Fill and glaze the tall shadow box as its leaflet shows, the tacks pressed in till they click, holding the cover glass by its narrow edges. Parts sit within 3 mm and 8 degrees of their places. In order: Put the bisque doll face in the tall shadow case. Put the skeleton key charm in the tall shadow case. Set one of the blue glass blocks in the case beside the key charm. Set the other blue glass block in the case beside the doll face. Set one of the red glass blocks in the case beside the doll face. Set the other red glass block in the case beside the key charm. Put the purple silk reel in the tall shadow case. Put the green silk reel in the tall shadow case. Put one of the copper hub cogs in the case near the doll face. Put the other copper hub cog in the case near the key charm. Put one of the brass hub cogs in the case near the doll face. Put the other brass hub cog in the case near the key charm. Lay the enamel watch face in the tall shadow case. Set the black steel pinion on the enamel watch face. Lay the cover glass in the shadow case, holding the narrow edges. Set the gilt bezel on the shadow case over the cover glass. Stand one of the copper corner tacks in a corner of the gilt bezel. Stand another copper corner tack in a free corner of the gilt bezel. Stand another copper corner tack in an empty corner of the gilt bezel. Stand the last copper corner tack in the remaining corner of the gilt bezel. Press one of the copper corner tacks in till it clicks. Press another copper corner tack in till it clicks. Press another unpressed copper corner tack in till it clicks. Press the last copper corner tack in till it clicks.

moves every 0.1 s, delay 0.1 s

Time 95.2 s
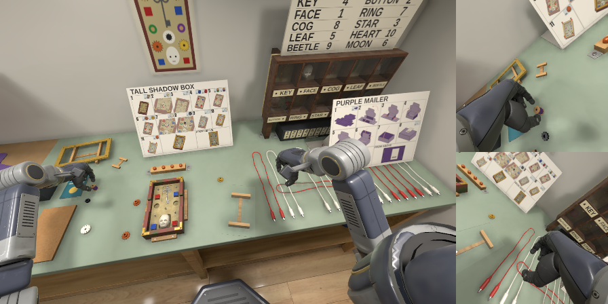C547 R545619333500600501469500595024t515519624i515574625m507543574r490540566l479539559e590623267 L369647341500600499517499401014t515474624i515433626m506456574r490460566l479461559e397616245

L500505499
hold
hold
hold
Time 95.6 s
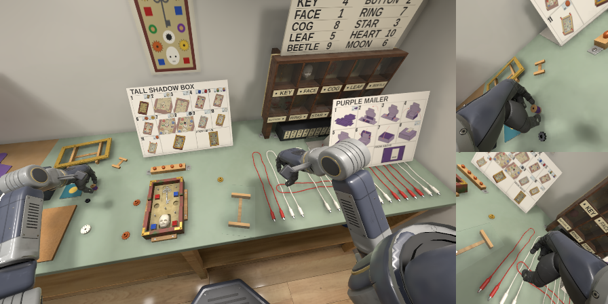C547 R545619333500600501469500595024t515519624i515574625m507543574r490540566l479539559e590623267 L369649341500600500516500401014t515474624i515433626m506456574r490460566l479461559e398616245

Lt500495500i500506500
hold
Lt500495500i500506500
Lt500496500i501507500
Lt500496500i501506500
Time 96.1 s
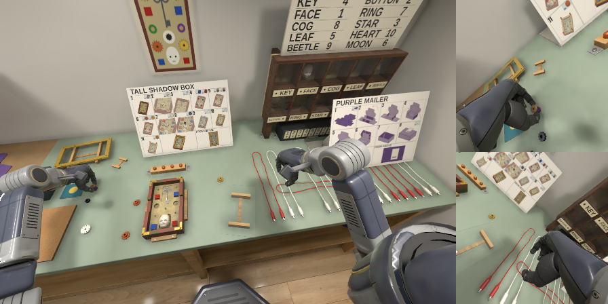C547 R545619333500600501469500595024t515519624i515574625m507543574r490540566l479539559e590623267 L369649341500600500516500401006t515469625i515439626m506457574r490460566l479461559e398616245

Lt501497499i501505498
Lt501493498i501508497m500500498r500500498l500499499
Lt501488496i502511495m500500497r500500497l501500497
L501497499
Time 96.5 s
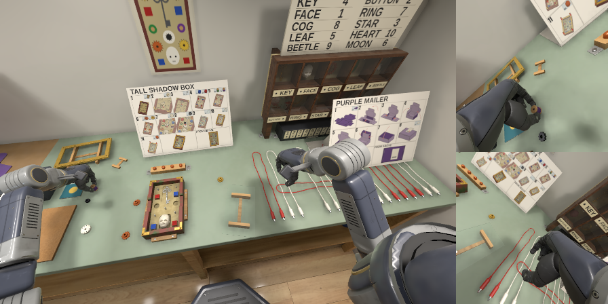C547 R545619333500600500469500595024t515519624i515574625m507543574r490540566l479539559e590623267 L369649341500600499516500401005t515469624i516441625m506456572r490460564l479461557e398616245

L501492499t501487496i502511496m500500497r500500497l501499497
L500484499m500500497r500500497l501499497e493493501
L500474500m500500497e490490502
L507470498t501489497m500500497r500500497l500500498e492492502
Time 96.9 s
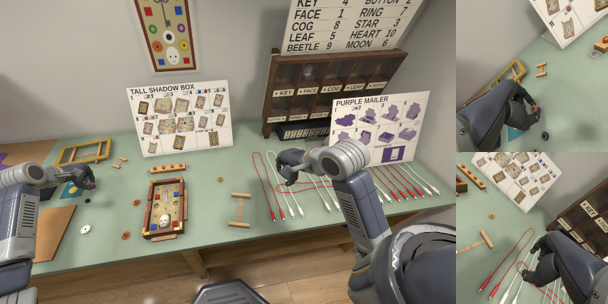C547 R545619333500600501469500595024t515519624i515574625m507543574r490540566l479539559e590623267 L369641341500600500517500401005t515468624i516440625m506456569r490460561l479460554e395614245

L518471496
L530479493m500500497r500499497l500500498
L542490490
L549497489t501488497m500500497r500499498l500499498
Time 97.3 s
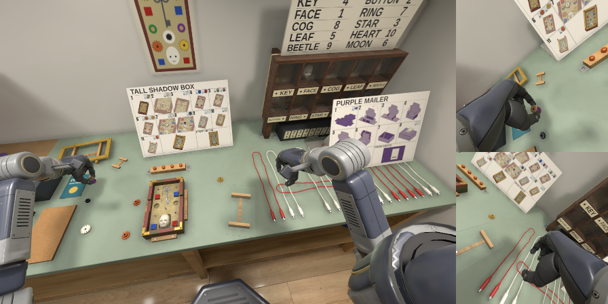C547 R545619333500600500469500595024t515519624i515574625m507543574r490540566l479539559e590623267 L384634338499600500517500401005t515468624i516441625m506456566r490459558l479460552e397616244

L551499489
L551500489e516513495
L551500489m500499498r500499499l500499499e515511496
L551500489e516511499
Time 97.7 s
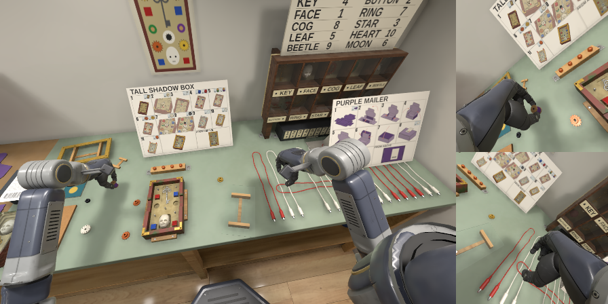C547 R545620333500600500469500595024t515519624i515574625m507543574r490540566l479539559e590623267 L404634334499600500517500401005t515468624i516440625m506456564r490459557l478459551e405622242

L551500488e516510501
L551500488e515509503
L550499489e515508505
L551499489e514506507
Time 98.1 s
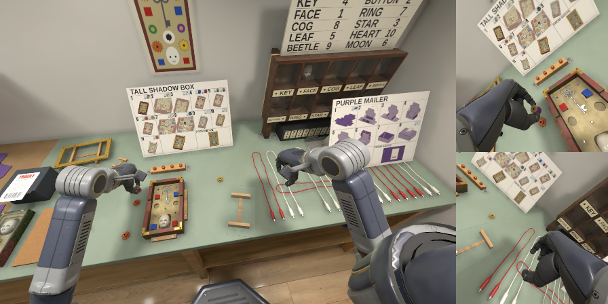C547 R545620333500600500469500595024t515519624i515574625m507543574r490540566l479539559e590623267 L429634329499600500517500401005t515468624i516440625m506455563r490458556l478458551e412627242

L551500489e512504509
L548502489
L544506490
L533513492
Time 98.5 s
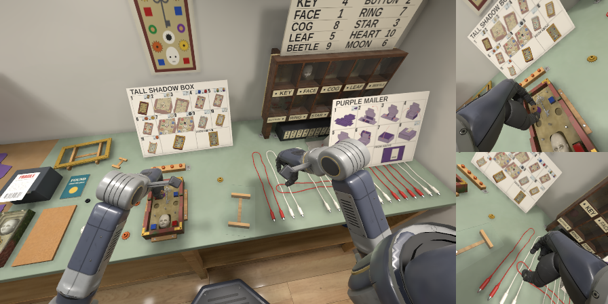C547 R545620333500600500469500595024t515519624i515574625m507543574r490540566l479539559e590623267 L450636325499600500517500401005t515468624i516440625m506455563r490458556l478458551e418629246

L516521496
L504521498
L500513499e506504490
L500506499e501501496
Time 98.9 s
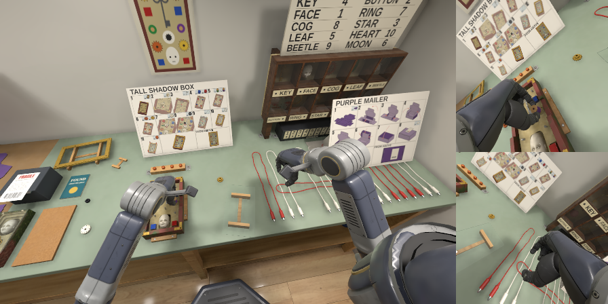C547 R545620333500600501469500595024t515519624i515574625m507543574r490540566l479539559e590623267 L453643324500600500517500401005t515468624i516440625m506455563r490458556l478458551e423632240

L499503499
L499502499
hold
hold
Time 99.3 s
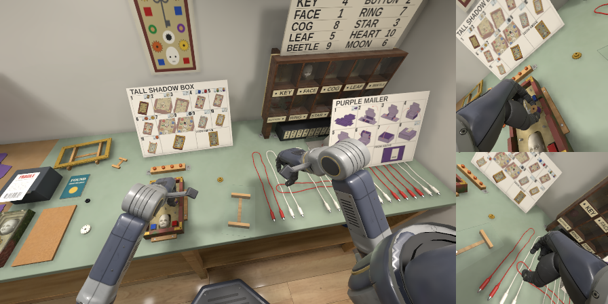C547 R545620333500600500469500595024t515519624i515574625m507543574r490540566l479539559e590623267 L452644324500600500516500401005t515468624i516440625m506455563r490458556l478458551e424632239

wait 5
Lt502488496i501511497r499499499
hold
hold
hold
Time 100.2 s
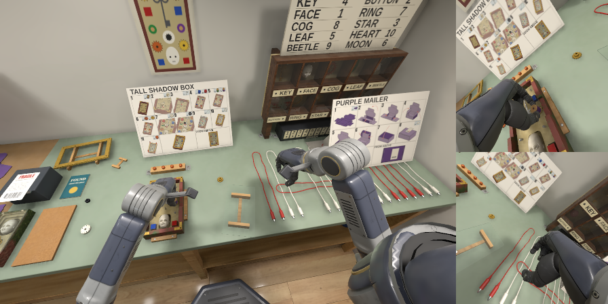C547 R545620333500600500469500595024t515519624i515574625m507543574r490540566l479539559e590623267 L452644324500600500516500401005t516467624i515439626m506455563r490457556l478458550e424632239

hold
hold
L499500499
Lt500490497i502513496
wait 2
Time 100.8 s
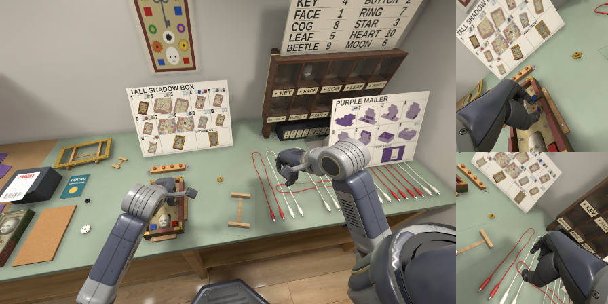C547 R545620333500600500469500595024t515519624i515574625m507543574r490540566l479539559e590623267 L452644324500600500516500401005t516467624i515440626m506455563r490457556l478458550e424632239

L500500499502500500500
L500501499503499501500
L500501499
L500502499501500500500
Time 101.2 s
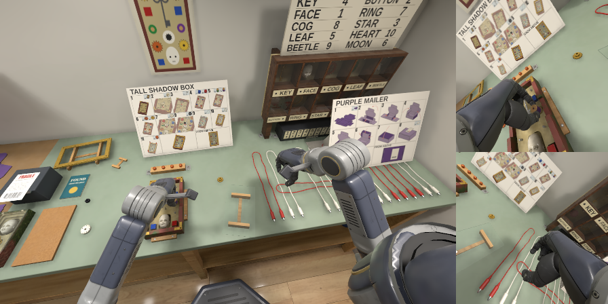C547 R545620333500600500469500595024t515519624i515574625m507543574r490540566l479539559e590623267 L452644324499600502517502402005t516467624i515440626m506455563r490457556l478458550e426633237

L499503499
L499503499
hold
L500501499
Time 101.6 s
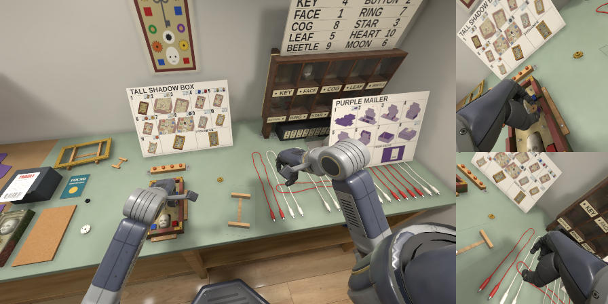C547 R545620333500600500469500595024t515519624i515574625m507543574r490540566l479539559e590623267 L452646325499600503517503402005t516467624i515440626m506455563r490457556l478458550e428634235

hold
hold
hold
Lt500495499i501507498
Lt500499500i500501500
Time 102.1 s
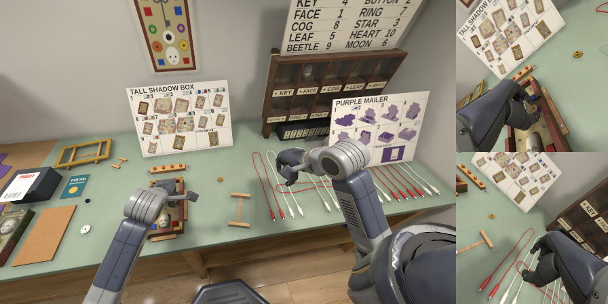C547 R545620333500600500469500595024t515519624i515574625m507543574r490540566l479539559e590623267 L452646325499600503517503402005t516467624i515440626m506455563r490457556l478458550e428634235

Lt500501500i500498500
Lt500502500i500497500
Lt500504500i499496500
hold
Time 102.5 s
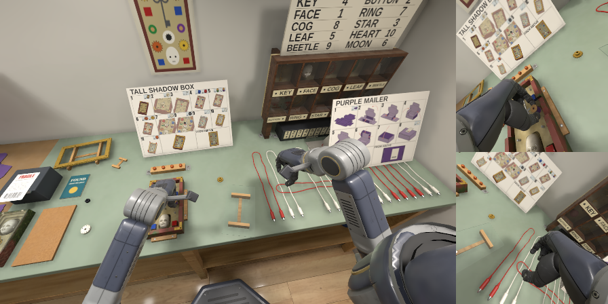C547 R545620333500600500469500595024t515519624i515574625m507543574r490540566l479539559e590623267 L452646325499600503517503402008t516469624i515437626m506455563r490457556l478458550e428634235

Lt500502500i500497500m500501503r500502502l500501502
Lm500500504r500501504l500501503
Lm500501508r501503505l501502506
Li500500499r500501506l501502505
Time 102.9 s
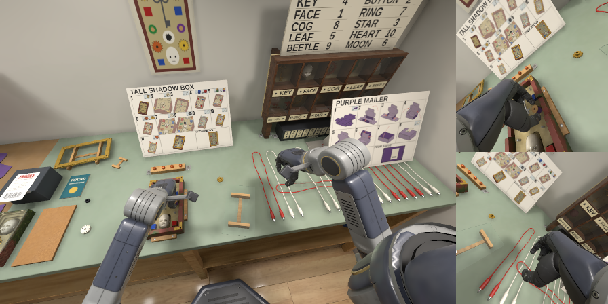C547 R545620333500600500469500595024t515519624i515574625m507543574r490540566l479539559e590623267 L452646325499600503517503402012t516472624i515433626m506456567r490459559l478460554e428634235

Lm500499504r500500504l500500502
Lm500500502r500500504l500500502
Lm500501503r500500502
Lm500501503r500500502
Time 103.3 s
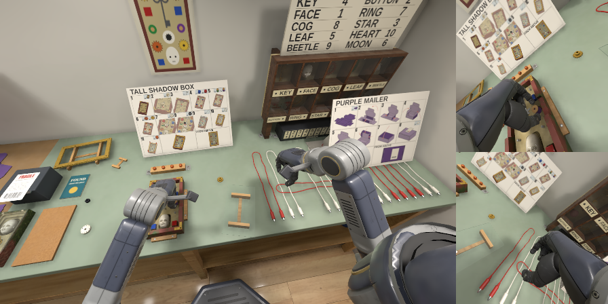C547 R545620333500600500469500595024t515519624i515574625m507543574r490540566l479539559e590623267 L452646325499600503517503402012t516472624i515434625m507456571r490460564l478460557e428634235

Lr500500502l501500502
L500495499
L500487499
L497480498500501500500l500500501
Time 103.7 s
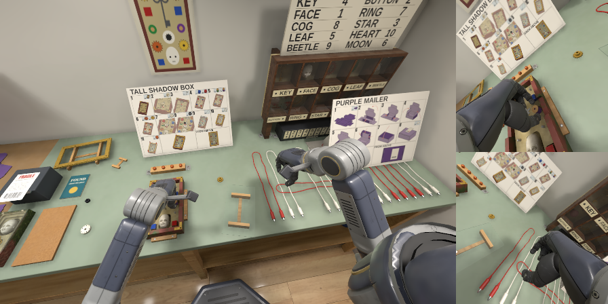C547 R545620333500600501469500595024t515519624i515574625m507543574r490540566l479539559e590623267 L452644325499600502517503402012t516472624i515434625m507457573r490460566l479461559e426633237

L492474496
L483473493500502500500
L473476488499504500500m500500501e483493500
L466478485499505499500
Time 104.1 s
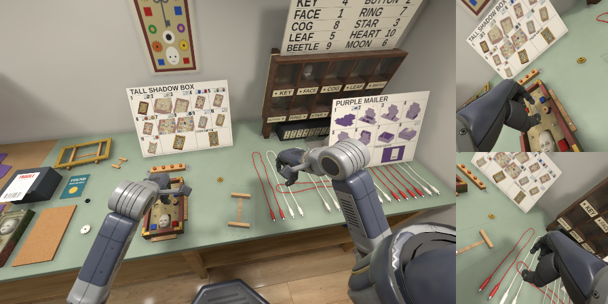C547 R545620333500600500469500595024t515519624i515574625m507543574r490540566l479539559e590623267 L445632321499600502514502401012t516472624i515434625m507457574r490460566l478461560e419630241

L463479485499506499500
L464480485499506500500
L468481487499505500500
L473484489499504500500
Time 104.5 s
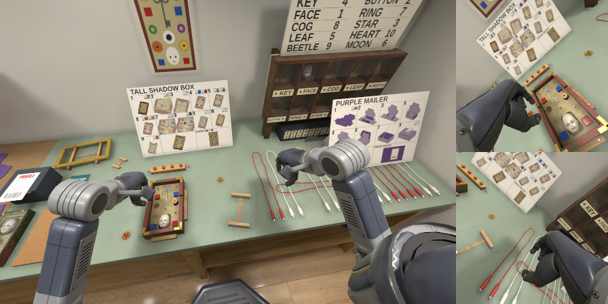C547 R545620333500600501469500595024t515519624i515574625m507543574r490540566l479539559e590623267 L429624315500600501505501400012t516472624i515434625m507457574r490460566l478461560e413628238

L480488491499503500500
L488493494
L495497497
L499499499
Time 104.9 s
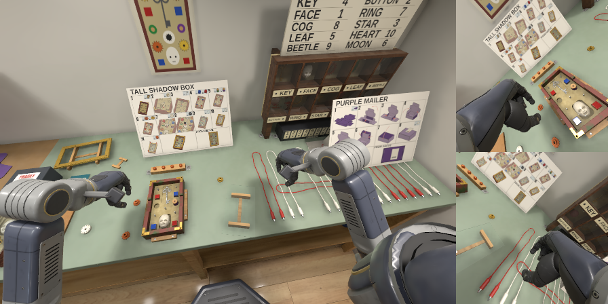C547 R545620333500600500469500595024t515519624i515574625m507543574r490540566l479539559e590623267 L423620313500600500502500400012t516472624i515434625m507457574r490460566l478461560e409626237

hold
hold
B500501500
B500505500
B500510500
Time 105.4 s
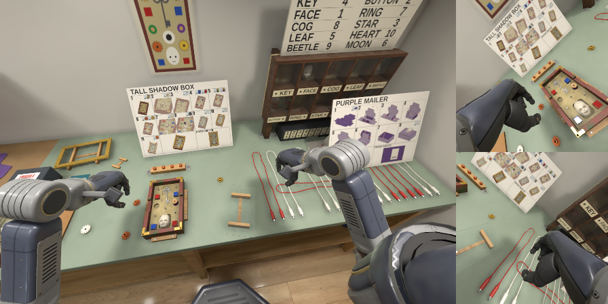C547 R545620333500600500469500595024t515519624i515574625m507543574r490540566l479539559e589623267 L423620313500600500502500400012t516472624i515434625m507457574r490460566l478461560e408626237

B499514500
B499519500
B499524500
B500528500
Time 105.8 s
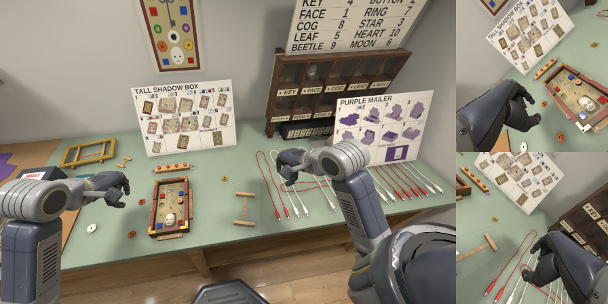C547 R545620333500600500469500595024t515519624i515574625m507543574r490540566l479539559e589623267 L423620313500600500502500400012t516472624i515434625m507457574r490460566l478461560e409626237

B499532500
B499536500
B499541500
B499545500
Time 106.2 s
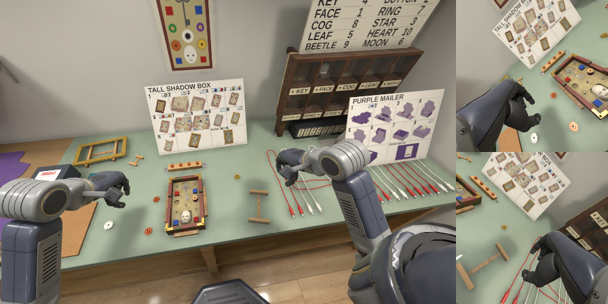C547 R545620333500600500469500595024t515519624i515574625m507543574r490540566l479539559e589623267 L423620313500600500502500400012t516472624i515434625m507457574r490460566l478461560e408626237

B498548500
B498551500
B498555500
B498558500
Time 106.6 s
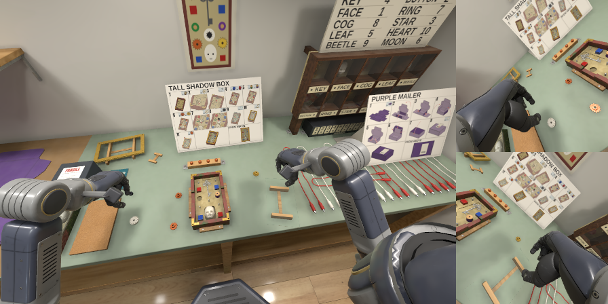C547 R545620333500600500469500595024t515519624i515574625m507543574r490540566l479539559e589623267 L423620313500600500502500400012t516472624i515434625m507457574r490460566l478461560e409626237

B498561500
B499564500
B499566500
B498567500
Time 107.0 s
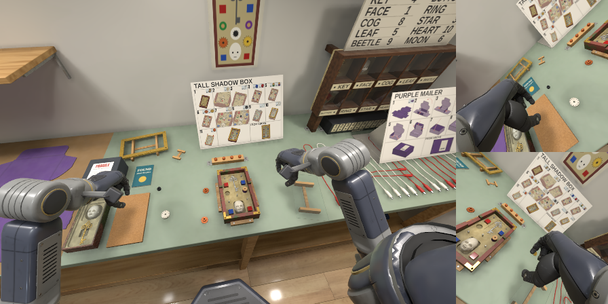C547 R545620333500600501469500595024t515519624i515574625m507543574r490540566l479539559e590623267 L423620313500600500502500400012t516472624i515434625m507457574r490460566l478461560e409626237

B497569500
B498571500
B498572500
B498572500
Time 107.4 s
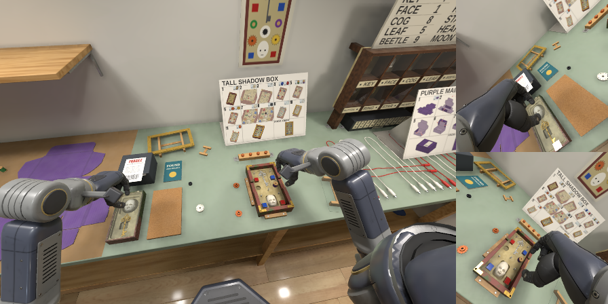C547 R545620333500600501469500595024t515519624i515574625m507543574r490540566l479539559e586623266 L423620313500600500502500400012t516472624i515434625m507457574r490460566l478461560e405626236

B498572500
B498572500
B498573500
B498572500
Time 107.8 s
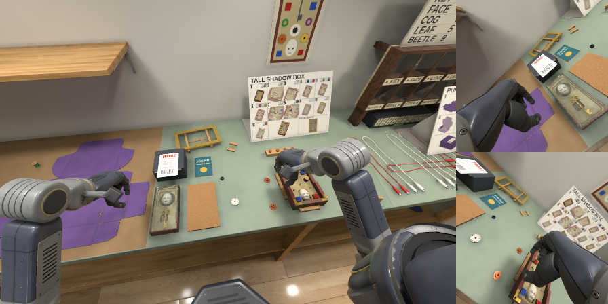C547 R545620333500600500469500595024t515519624i515574625m507543574r490540566l479539559e586623266 L423620313500600500502500400012t516472624i515434625m507457574r490460566l478461560e405626236

B498571499
B498570500
B498569500
B498566500
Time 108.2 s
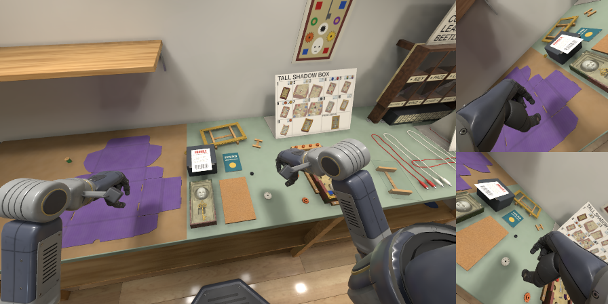C547 R545620333500600501469500595024t515519624i515574625m507543574r490540566l479539559e590623267 L423620313500600500502500400012t516472624i515434625m507457574r490460566l478461560e409626237

B498564500
B498562500
B498560500
B498557500
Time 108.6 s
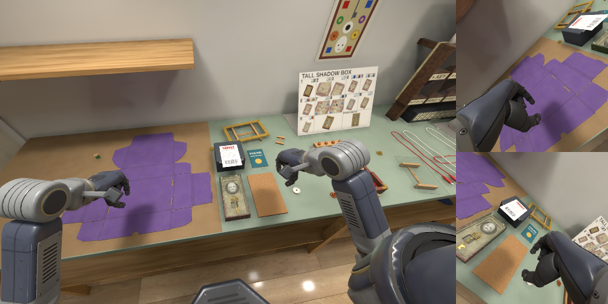C547 R545620333500600501469500595024t515519624i515574625m507543574r490540566l479539559e587623266 L423620313500600500502500400012t516472624i515434625m507457574r490460566l478461560e406626236

B498553500
B499550500
B499547500
B499543500
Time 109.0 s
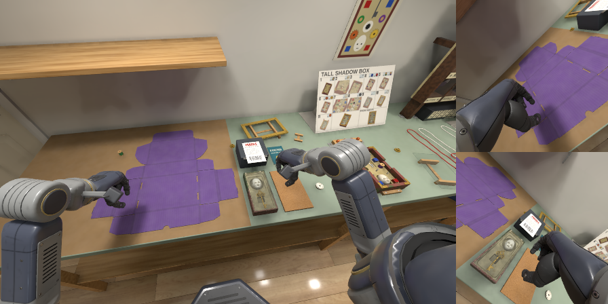C547 R545620334500600501469500595024t515519624i515574625m507543574r490540566l479539559e588623267 L423620313500600500502500400012t516472624i515434625m507457574r490460566l478461560e407626237

B499538500
B499534500
B499530500
B499526500
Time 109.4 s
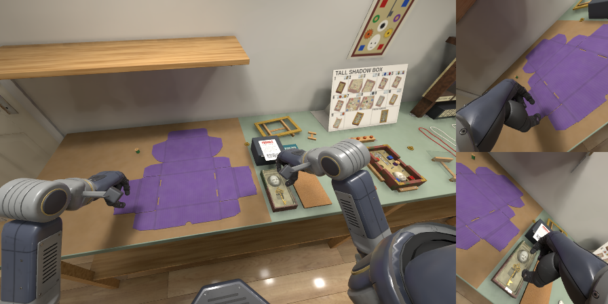C547 R546620333501600501469500595024t515519624i515574625m507543574r490540566l479539559e590623267 L423620313500600500502500400012t516472624i515434625m507457574r490460566l478461560e410626237

B499521500
B499517500
B500512500
B500507500
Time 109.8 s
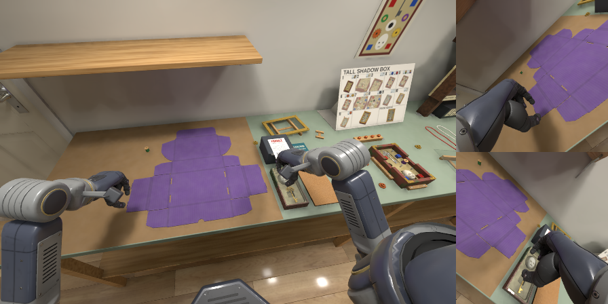C547 R546620333501600501469500595024t515519624i515574625m507543574r490540566l479539559e590623267 L423620313500600500502500400012t516472624i515434625m507457574r490460566l478461560e409626237

hold
hold
hold
hold
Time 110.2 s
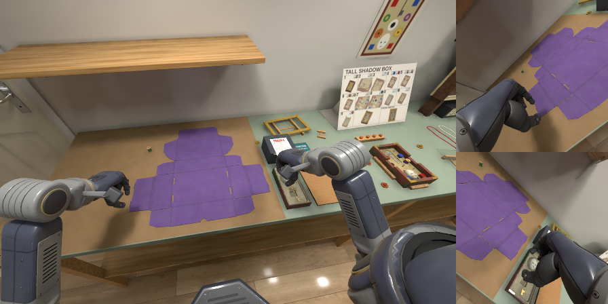C547 R545620333500600500469500595024t515519624i515574625m507543574r490540566l479539559e590623267 L423620313500600500502500400012t516472624i515434625m507457574r490460566l478461560e409626237

hold
L499500500t500502500i500499500
L498502507
L497504517500499500500
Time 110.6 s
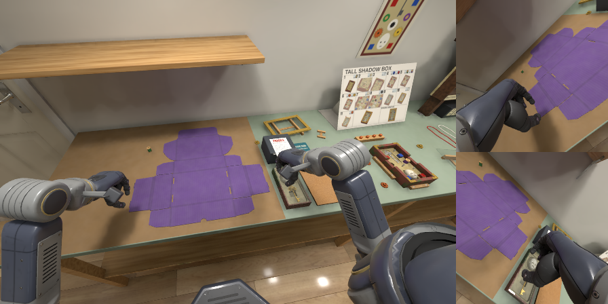C547 R545620333500600501469500595024t515519624i515574625m507543574r490540566l479539559e590623267 L423621315500600500502500400013t515473624i515433625m507457574r490460566l478461560e409626238

L495506527500498500500
L493508535500498500500
L491509541501498500500
L491510544501498500500
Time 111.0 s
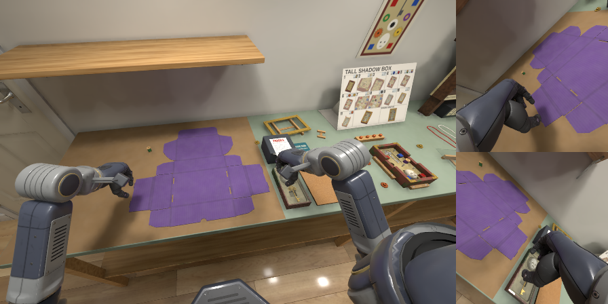C547 R545620333500600501469500595024t515519624i515574625m507543574r490540566l479539559e590623267 L420624327500600499505499400014t515474624i515433625m507457574r490460566l478461560e405622246

L491511545501497500500e491486525
L491511545501497500500e492485526
L491511545501498500500e495485527
L491510545501497500500
